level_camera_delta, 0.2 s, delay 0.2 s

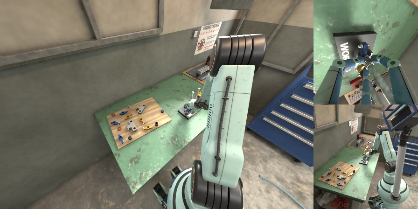R 260 631 563, -10 82 56, -18 -57 80, 23, tips 0 -13 144, 18 12 147, -20 13 147. Base. Head -37 47. Camera 709, 0 73 69, 100 0 0

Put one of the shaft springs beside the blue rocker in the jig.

R499500502500500500517t500485503i506502499m496501499 B500500500
